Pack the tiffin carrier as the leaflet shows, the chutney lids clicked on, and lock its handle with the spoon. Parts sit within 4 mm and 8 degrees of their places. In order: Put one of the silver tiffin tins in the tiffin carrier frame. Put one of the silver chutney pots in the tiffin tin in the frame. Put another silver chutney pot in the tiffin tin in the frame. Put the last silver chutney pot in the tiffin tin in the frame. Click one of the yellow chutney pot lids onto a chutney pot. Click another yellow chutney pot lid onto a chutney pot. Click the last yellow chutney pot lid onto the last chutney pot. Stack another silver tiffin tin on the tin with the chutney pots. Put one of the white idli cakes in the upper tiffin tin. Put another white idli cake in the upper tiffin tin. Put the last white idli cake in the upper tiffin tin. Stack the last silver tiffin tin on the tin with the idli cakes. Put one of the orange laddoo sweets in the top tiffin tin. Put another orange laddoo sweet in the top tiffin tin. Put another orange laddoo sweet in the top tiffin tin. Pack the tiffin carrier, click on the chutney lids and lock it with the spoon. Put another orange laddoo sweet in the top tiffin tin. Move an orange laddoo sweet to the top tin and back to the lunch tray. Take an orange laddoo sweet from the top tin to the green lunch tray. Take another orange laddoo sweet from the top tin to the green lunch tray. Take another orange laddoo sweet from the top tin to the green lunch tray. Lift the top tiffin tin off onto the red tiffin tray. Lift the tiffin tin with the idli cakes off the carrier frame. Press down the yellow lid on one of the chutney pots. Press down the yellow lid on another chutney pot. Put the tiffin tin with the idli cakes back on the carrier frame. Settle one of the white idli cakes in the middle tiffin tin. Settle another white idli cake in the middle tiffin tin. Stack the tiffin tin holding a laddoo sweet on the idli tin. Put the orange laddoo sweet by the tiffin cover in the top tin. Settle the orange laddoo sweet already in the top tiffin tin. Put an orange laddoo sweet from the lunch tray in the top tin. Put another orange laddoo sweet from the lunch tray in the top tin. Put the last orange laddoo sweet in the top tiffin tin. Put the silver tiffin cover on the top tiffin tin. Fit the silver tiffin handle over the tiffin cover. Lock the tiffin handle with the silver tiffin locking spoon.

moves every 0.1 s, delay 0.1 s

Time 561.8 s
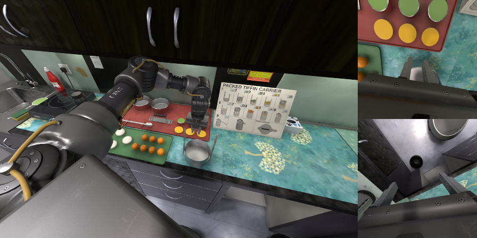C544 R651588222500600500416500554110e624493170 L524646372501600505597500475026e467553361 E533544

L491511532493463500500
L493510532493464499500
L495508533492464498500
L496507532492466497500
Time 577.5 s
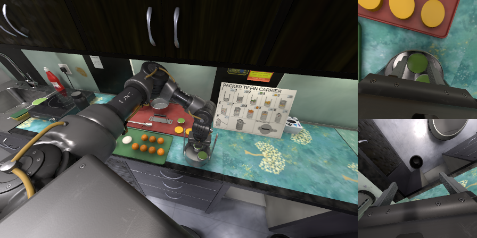C544 R651588222500600500416500554110e624493170 L527658355505598520598500478051e475557359 E533544

hold
L500501500
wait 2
L500501500500500500510
L500501500500500500507
hold
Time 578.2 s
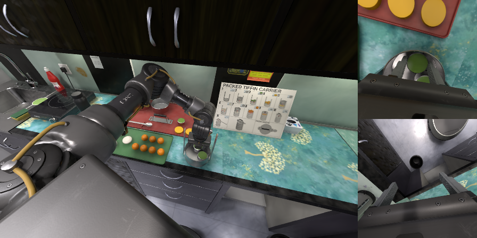C544 R651588222500600500416500554110e624493171 L527660355505598520598500478051e476559359 E533544

hold
L500497500
L500493500
L500485500
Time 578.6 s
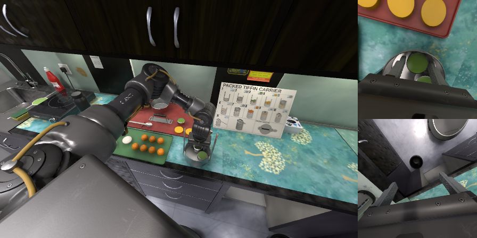C544 R651588222500600500416500554110e624493170 L527660355505598520598500478058e476559359 E533544

L500474500e500479501
L501469503499504501500
L504472510498510501500
L506483518496519502500
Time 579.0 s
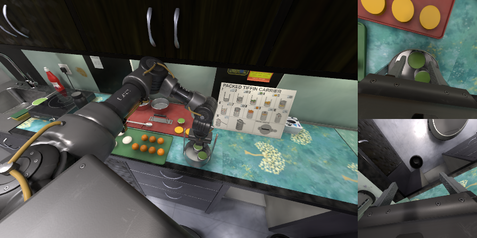C544 R651588222500600500416500554110e624493170 L527652355505598520597500477058e475552359 E533544

L507492528494527503500
L503500534493533504500
L497504538493535504500
L490505538493536505500
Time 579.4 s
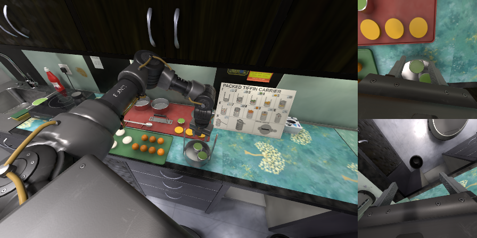C544 R651588222500600500416500554110e624493170 L529647364506599511585501447058e472549360 E533544

L483505539494537506500
L478505539495537507500
L477504538496537507500e508507499
L476503538497536507500e511512498
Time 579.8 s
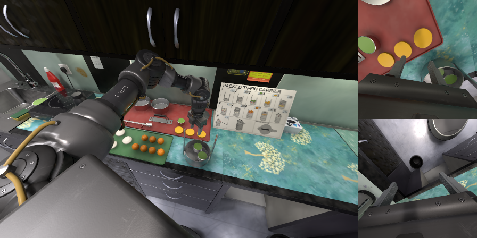C544 R651588222500600500416500554110e624493170 L524650379501600501550500414058e473549359 E533544

L476503537498537508500e515518495
L476502538500536509500e520517494
L477502537501536509500e521517493
L478500535501533508500e519514493
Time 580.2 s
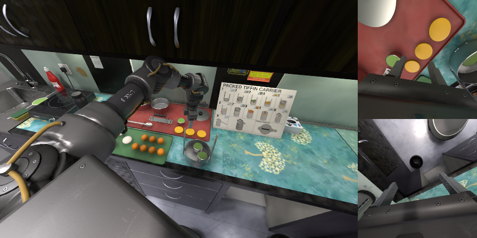C544 R651588222500600500416500554110e624493170 L515650394491600500504500400058e479554358 E533544

L481500531502530508500e516513493
L485501523502522506500
L491501515502514504500
L495500508501507502500
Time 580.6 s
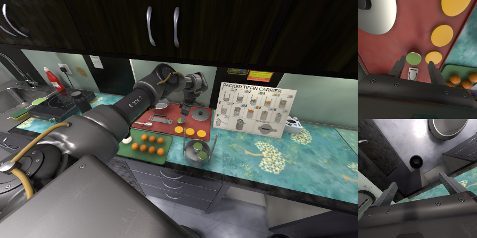C544 R651588222500600500416500554110e624493170 L507650406482598507466500406058e485558355 E533544

hold
hold
hold
L499502500500500500506
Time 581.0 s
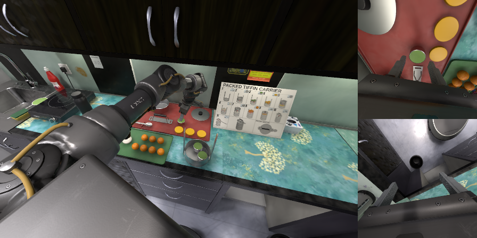C544 R651588222500600500416500554110e624493170 L506650408481598508460500408058e486559355 E533544

L499505500
L497513501
L497519502e504520496
L495523502e504524495
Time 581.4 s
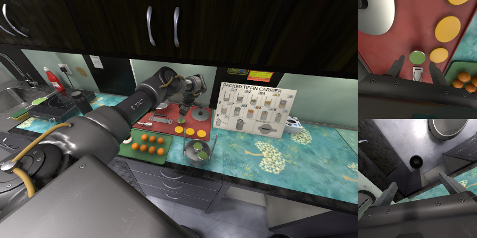C544 R651588222500600500416500554110e624493170 L505653408481598508460500408064e486560355 E533544

L496522502e504522494
L497516501e503515496
L498509501e503509498
Le500503499
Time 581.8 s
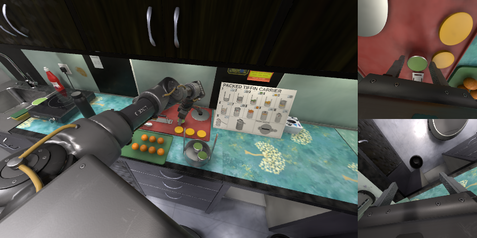C544 R651588222500600500416500554110e624493170 L504661408481598508460500408064e488569353 E533544

L500501500
L500500500
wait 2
L500500500500500500480
hold
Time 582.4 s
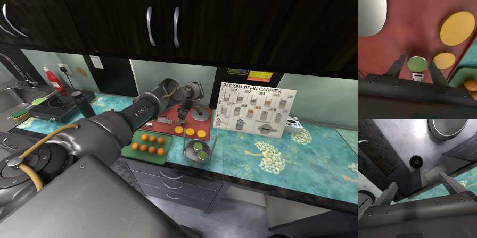C544 R651588222500600500416500554110e624493170 L504661409481598508460500408064e488570353 E533544

L500500500
hold
hold
hold
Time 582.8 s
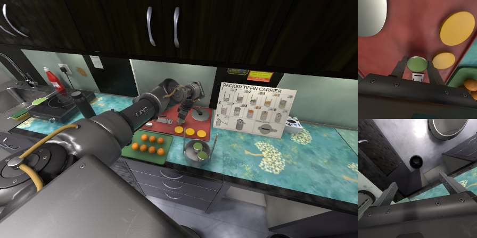C544 R651588222500600500416500554110e624493170 L504661409481598508460500408051e488570353 E533544

L500498500500500500492
L500495500
L500489497
L500481492500499500500
L502477480500496500500
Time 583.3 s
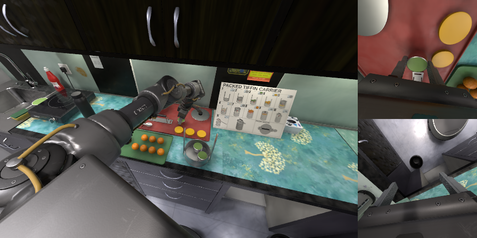C544 R651588222500600500416500554110e624493170 L504659408481598508460500408051e487568353 E533544

L505476465500493500500
L508478451500491500500
L509479443500490500500e475473509
L511480440499488500500e486473504
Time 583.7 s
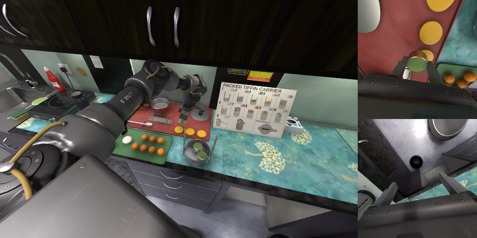C544 R651588222500600500416500554110e624493170 L506650394480598508468501405051e476556358 E533544

L514482440499486500500e499473499
L518482441499483500500e510473495
L522482442499481500500e516479493
L523485443499479500500e518481492
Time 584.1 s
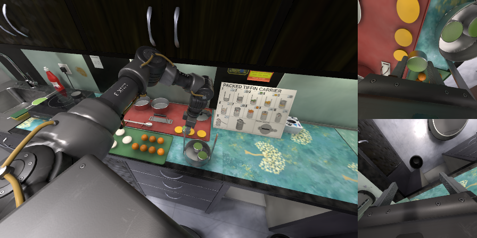C544 R651588222500600500416500554110e624493170 L512643372480598504487501401051e474546359 E533544

L520493442499478500500e518492493
L512503446499478501500e513502496
L503511453499481501500e508506498
L497513467499485500500e504505499
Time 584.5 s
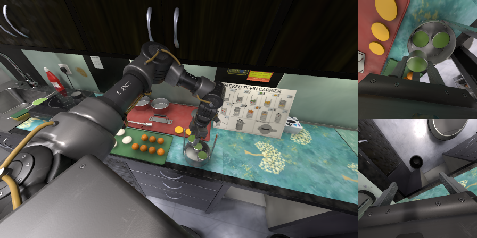C544 R651588222500600500416500554110e624493171 L518641351479598498515501401051e480542357 E533544

L496510480499491500500e501502500
L497506490e499502501
Le500501500
hold
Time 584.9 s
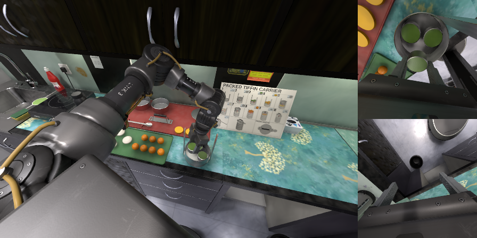C544 R651588222500600500416500554110e624493170 L517645344480598495526500403051e481543356 E533544

L500499500500499500500
hold
hold
L499503500
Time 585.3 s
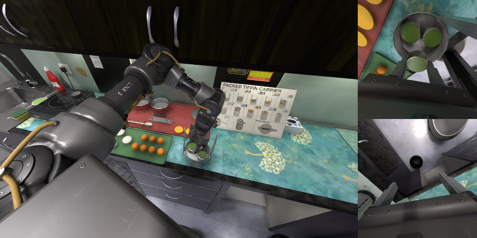C544 R651587222500600500416500554110e623493170 L517644344480598495527500404051e481543356 E533544

L500507500
L500515500
L500520500
L498524500
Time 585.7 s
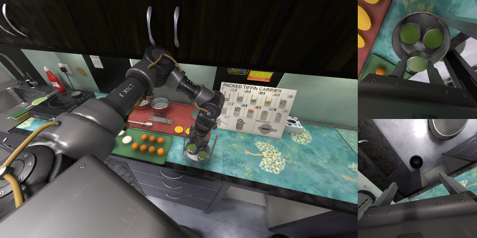C544 R651587222500600500416500554110e623493170 L517648344480598494527500404051e481545356 E533544

L498524500
L498520500
L499516499
L499510499
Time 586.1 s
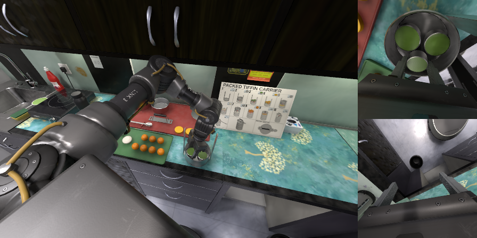C544 R651587222500600500416500554110e624493170 L517657344480598494527500404051e482552356 E533544

L500506499
L500502500
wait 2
L500500500500500500510
L500500500500500500507
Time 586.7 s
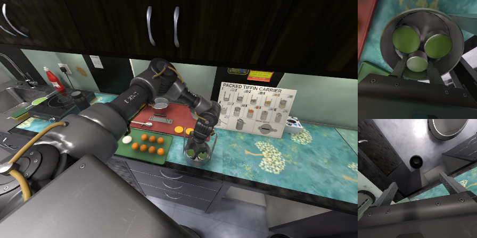C544 R651587222500600500416500554110e624493170 L517659343480598495527500404051e483554356 E533544

hold
hold
hold
L500497500
L500492500
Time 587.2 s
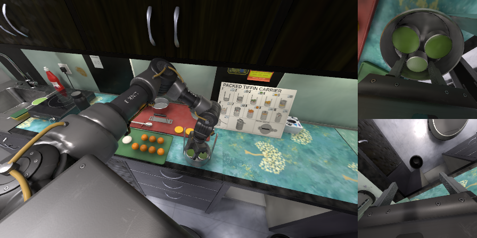C544 R651587222500600500416500554110e624493170 L517659343480598495527500404058e483554356 E533544

L500480500
L500471501
L503468506500499500500
L506473513500497501500
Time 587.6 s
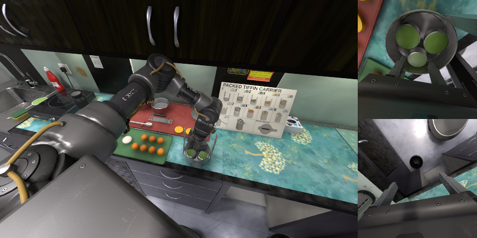C544 R651587222500600500416500554110e623493170 L517653343480598495527500404058e481550356 E533544

L506483525499494502500
L503491537499492502500
L492497548500490501500
L481500553500490500500
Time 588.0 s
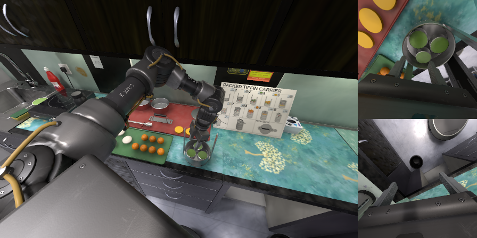C544 R651587222500600500416500554110e623493171 L519645352479597492533500406058e481545356 E533544

L474503554500490499500e483501506
L473505555501490499500
L476509554501489499500
L479513552501489500500
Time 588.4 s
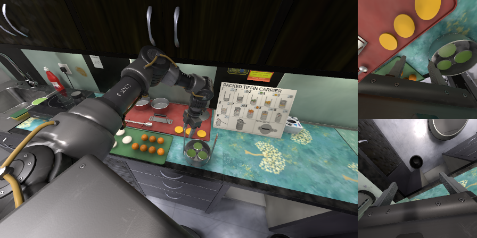C544 R651587222500600500416500554110e624493170 L511646372481598490545499411058e476546358 E533544

L483516546501490500500
L487516537501492499500
L492512524501494499500
L495507513e505515498
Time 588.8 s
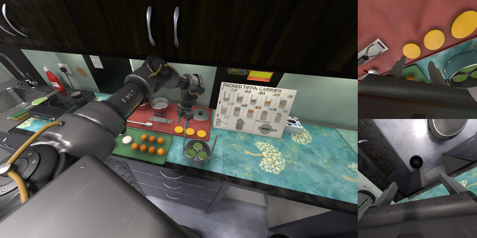C544 R651588222500600500416500554110e623493170 L503651390483598487557500418058e478553358 E533544

L498503505e503510500
hold
hold
hold
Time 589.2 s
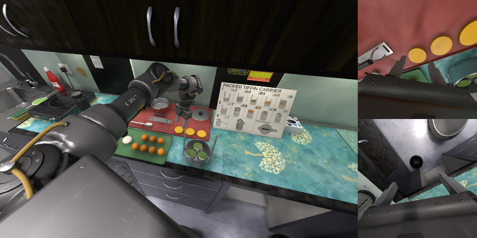C544 R651588222500600500416500554110e624493170 L502653394483598488559500419058e479558357 E533544

hold
L499502500500500500510
L499505499
L498513498
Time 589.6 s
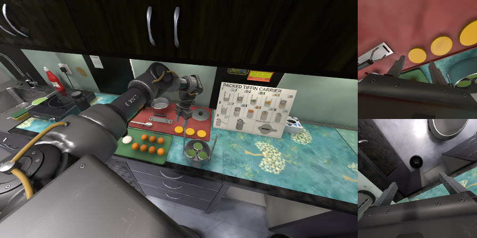C544 R651588222500600500416500554110e624493170 L502653394483598488559500419067e479558357 E533544

L497519497
L496523497
L496522498
L497516498
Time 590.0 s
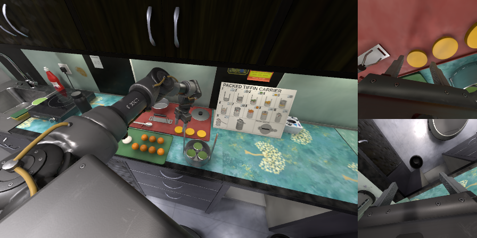C544 R651588222500600500416500554110e624493170 L501661393483598488559500419068e479562357 E533544

L498509499e499511499
hold
hold
hold
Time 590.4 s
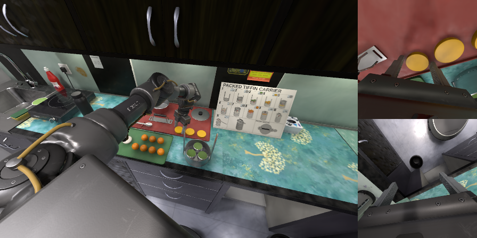C544 R651588222500600500416500554110e624493170 L500664392483598488559500419068e479567357 E533544

hold
L500500500500500500479
hold
hold
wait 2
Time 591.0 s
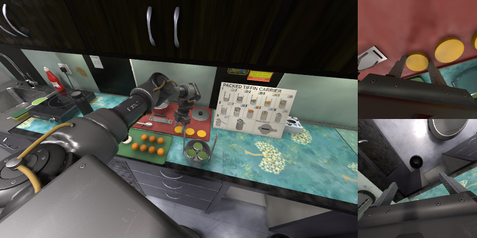C544 R651588222500600500416500554110e624493170 L500664392483598488559500419057e479567357 E533544

hold
L500498500
L500495500
L499490497
L497483493
L491477483500502500500
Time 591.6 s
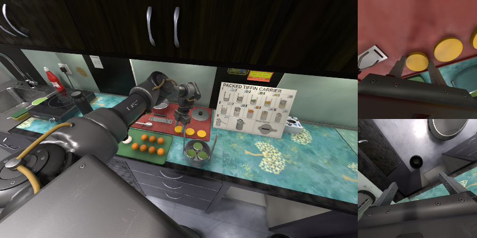C544 R651588222500600500416500554110e624493170 L500662392483598488559500419057e478565357 E533544

L486475471500504500500
L481474460500506500500
L479473453499506500500
L480473451499507500500e459473504
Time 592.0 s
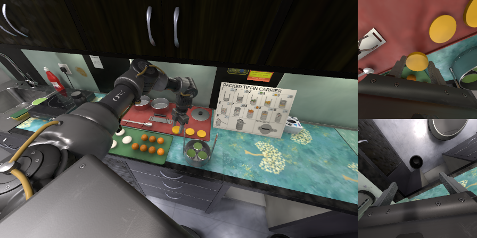C544 R651588222500600500416500554110e624493170 L496654383483598489555501417057e463555362 E533544

L481474450499506500500e470471500
L482474449499506501500
L483474448499505501500e482472497
L486472448499504501500e489471496
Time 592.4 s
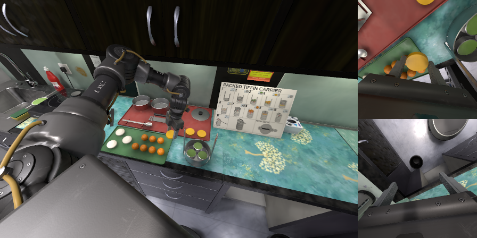C544 R651587222500600500416500554110e624493170 L489643364482598491548501412057e449544362 E533544

L492472448499503501500e497473496
L501472450
L513472454498499500500
L526474461498497501500
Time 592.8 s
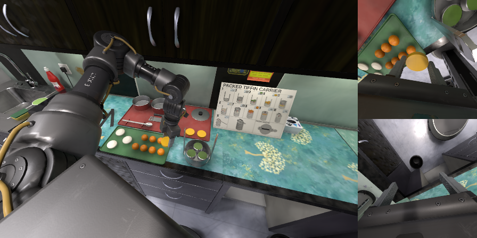C544 R651588222500600500416500554110e624493171 L486633344482598492544501410057e447535361 E533544

L540478471499496501500
L549486481
L553495489500501500500e552494490
L548508498499505500500
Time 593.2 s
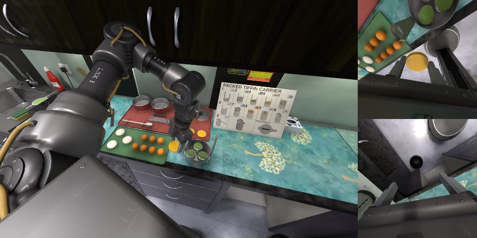C544 R651588222500600500416500554110e624493171 L499624332481598491547501412057e461529359 E533544

L540521507500509499500
L529533515500511499500
L519543523500512499500
L510545525500510500500
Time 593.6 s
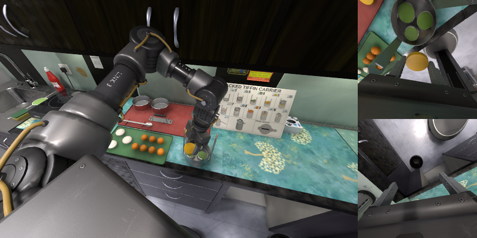C544 R651588222500600500416500554110e623493171 L515630334480598492538500408057e477533356 E533544

L504541524500508500500
L501529517501506499500
L499518511
L499509506
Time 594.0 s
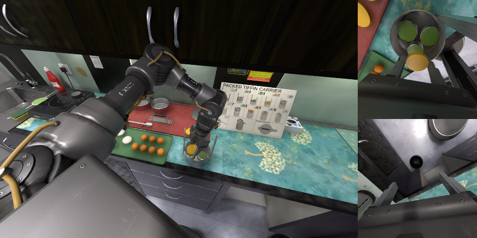C544 R651588222500600500416500554110e624493170 L518645342479598494528500404057e482544356 E533544

L499503503500501500500
hold
L500500500500500500500
hold
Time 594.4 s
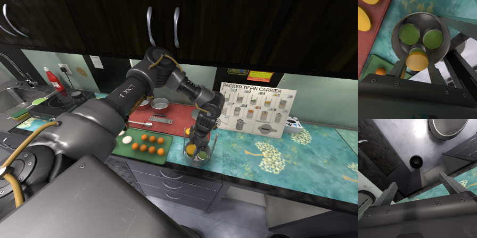C544 R651588222500600500416500554110e624493170 L517648344480598495526500403057e482545356 E533544

hold
L500503500
L500506500
L499511500
L499514499
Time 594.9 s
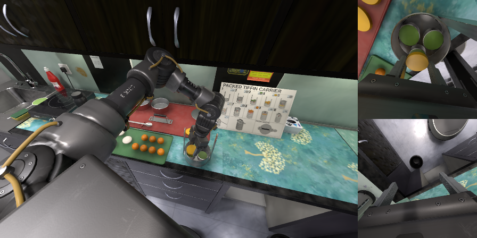C544 R651588222500600500416500554110e624493171 L518649344480598495526500404057e482546356 E533544

L498515499
L499513500e504505499
L499510500e503504499
L500509500
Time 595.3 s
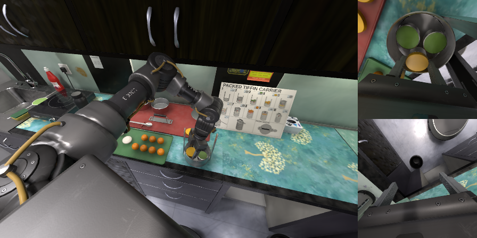C544 R651588222500600500416500554110e624493170 L517654343480598495526500404057e483550356 E533544

L500509499
L500508500
L499509500
L499510500
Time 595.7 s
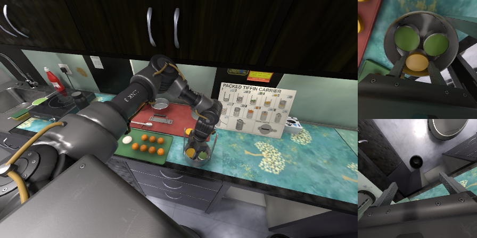C544 R651588222500600500416500554110e624493171 L517657344480598495526500404057e484551356 E533544

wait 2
L499507500
L499505500
L500498500
L500490500
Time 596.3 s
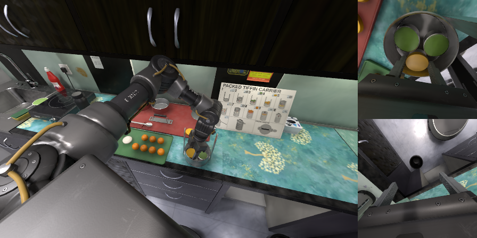C544 R651588222500600500416500554110e624493171 L517657344480598495526500404057e484551356 E533544

L500483500
L500480500
L500485499
L500491500
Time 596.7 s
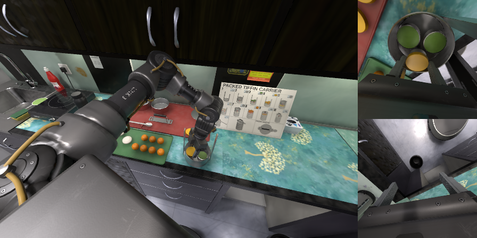C544 R651588222500600500416500554110e624493170 L517652343480598495526500404057e482548356 E533544

hold
hold
hold
hold
